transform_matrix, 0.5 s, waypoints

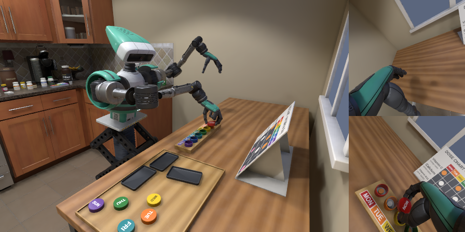R 536 89 69, -1 0 -100, 98 21 -1, 38, tips 15 20 124, 24 73 125, 6 73 125, -10 43 55, -22 42 50. L 430 421 309, 1 0 -100, -91 -42 -1, 96, tips 15 12 123, 21 -106 124, 4 -106 125, -13 -107 122, -28 -104 102. Base. Camera 776 -893 464, -41 85 -34, 90 43 0
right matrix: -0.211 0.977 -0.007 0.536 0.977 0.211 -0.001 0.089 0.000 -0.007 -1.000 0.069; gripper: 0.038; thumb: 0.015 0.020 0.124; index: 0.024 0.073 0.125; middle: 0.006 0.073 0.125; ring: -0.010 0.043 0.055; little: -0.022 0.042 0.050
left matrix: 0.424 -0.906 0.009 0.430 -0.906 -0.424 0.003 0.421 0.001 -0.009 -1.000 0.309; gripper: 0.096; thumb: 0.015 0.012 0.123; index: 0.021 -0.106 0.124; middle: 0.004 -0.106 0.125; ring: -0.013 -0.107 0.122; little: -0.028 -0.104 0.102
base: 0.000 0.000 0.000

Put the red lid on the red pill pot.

right matrix: -0.211 0.977 -0.008 0.534 0.977 0.211 0.004 0.152 0.005 -0.007 -1.000 0.065; gripper: 0.023; thumb: 0.016 0.034 0.122; index: 0.022 0.066 0.124; middle: 0.006 0.066 0.123; ring: -0.010 0.043 0.056; little: -0.021 0.041 0.051
left matrix: 0.423 -0.906 0.009 0.430 -0.906 -0.423 0.002 0.421 0.002 -0.009 -1.000 0.309
